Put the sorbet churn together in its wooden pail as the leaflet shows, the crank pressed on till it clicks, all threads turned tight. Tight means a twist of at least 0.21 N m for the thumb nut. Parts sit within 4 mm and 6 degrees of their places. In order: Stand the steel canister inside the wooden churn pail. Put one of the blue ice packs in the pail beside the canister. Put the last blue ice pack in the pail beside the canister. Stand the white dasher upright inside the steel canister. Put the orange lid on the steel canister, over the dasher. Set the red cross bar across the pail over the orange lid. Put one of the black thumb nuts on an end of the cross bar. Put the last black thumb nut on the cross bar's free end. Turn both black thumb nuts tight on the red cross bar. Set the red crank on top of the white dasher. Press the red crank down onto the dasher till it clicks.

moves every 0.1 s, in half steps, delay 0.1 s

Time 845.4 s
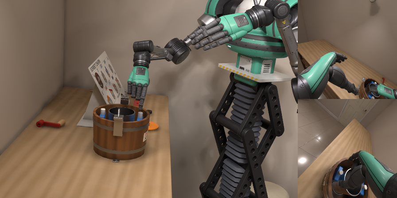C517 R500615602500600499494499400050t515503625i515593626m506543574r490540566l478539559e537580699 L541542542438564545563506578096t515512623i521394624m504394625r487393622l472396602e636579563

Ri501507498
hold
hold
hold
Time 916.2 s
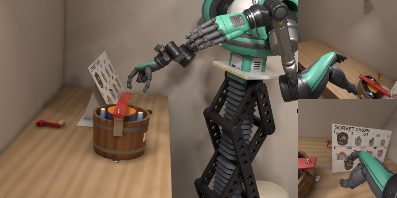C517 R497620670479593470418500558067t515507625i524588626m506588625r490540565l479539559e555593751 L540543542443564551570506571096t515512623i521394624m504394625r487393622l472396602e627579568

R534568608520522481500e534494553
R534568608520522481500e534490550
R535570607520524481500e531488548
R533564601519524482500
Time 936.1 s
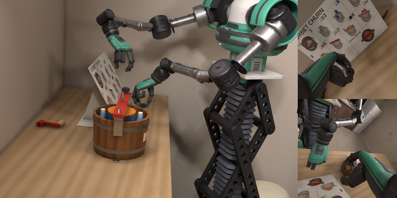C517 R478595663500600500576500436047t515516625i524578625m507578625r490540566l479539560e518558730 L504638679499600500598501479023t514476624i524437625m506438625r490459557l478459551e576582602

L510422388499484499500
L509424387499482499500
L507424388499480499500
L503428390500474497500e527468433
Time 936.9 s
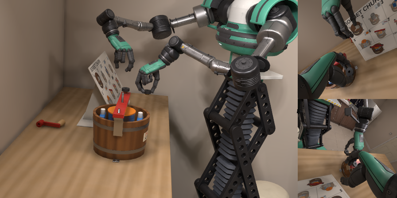C517 R478594663500600500576500436047t515516625i524578625m507578625r490540566l479539560e518558730 L505609635499600500598501520023t515476624i524437625m506438625r490458556l478458551e586572576

L481448399499438499500e495480489
L480450400500436500500e488472487
L480452403500438500500e483472491
L484458413499444499500e483480497
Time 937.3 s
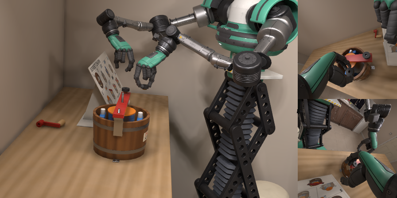C517 R478595663500600500576500436047t515516625i524578625m507578625r490540566l479539560e518558730 L502600617499600500584501555023t515476624i524437625m506438625r490458556l478458551e586568574

L488466432499456499500e486486502
L491476456500470500500e489490503
L496488479
hold
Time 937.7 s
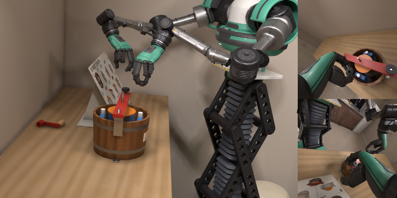C517 R478595663500600500576500436047t515516625i524578625m507578625r490540566l479539560e518558730 L499594605500600500565500576023t515476624i524437625m506438625r490458556l478458551e583565574

L501500499497500500500
hold
Li498510497r500499500
hold
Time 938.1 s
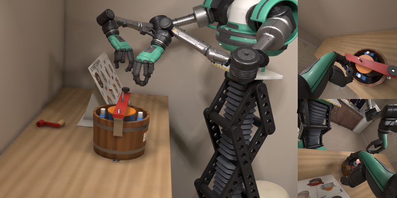C517 R478595663500600500576500436047t515516625i524578625m507578625r490540566l479539560e518558730 L499594604500600499565501576023t515476624i524437625m506438625r490457556l478458551e583565574

hold
B500502498
B501509494
B503519486
L502500496 B505530478
B507540471
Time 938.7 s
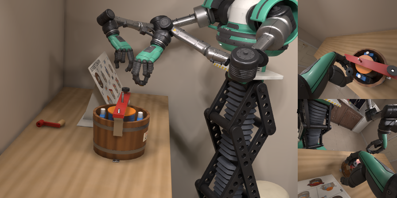C517 R478595663500600499575499434047t515516625i524578625m507578625r490540566l479539560e520558728 L498594604500600498567501574023t515476624i524437625m506438625r490457556l478458551e582565571

B509549466
B510556461
B511560457
B512563454
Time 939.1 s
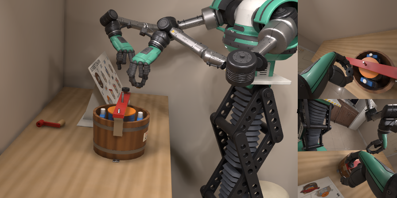C517 R481594654500600499568500426047t515516625i524578625m507578625r490540566l479539560e530558713 L495594594499600499574501567023t515476624i524437625m506438625r490457556l478458551e572565550

B512565453
B512565453
B512563455
B511559457
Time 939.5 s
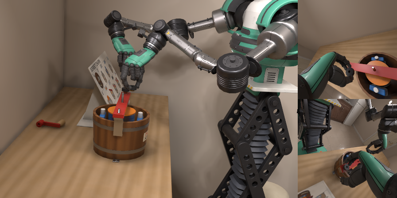C517 R483595645500600500559500419047t515516625i524578625m507578625r490540566l479539560e538558701 L489594584499600499582501558023t515476624i524437625m506438625r490457556l478458551e563565534

B510554461
B508547466
B507538473
B504528479
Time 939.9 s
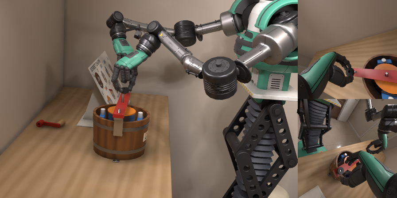C517 R483594636500600500549500413047t515516625i524578625m507578625r490540566l479539560e544558686 L483594575499600499588501548023t515476624i524437625m506438625r490457556l478458551e551565517

B503518487
B501508494
hold
hold
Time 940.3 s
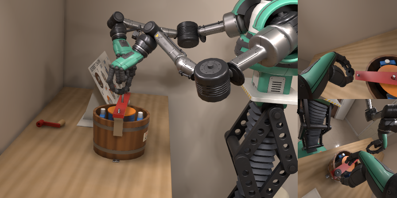C517 R483594633500600500546500411047t515516625i524578625m507578625r490540566l479539560e546558680 L480594572499600500590501545023t515476624i524437625m506438625r490457556l478458551e545565512

hold
hold
hold
R502514496t500498500i500503500m500503500 L500514494
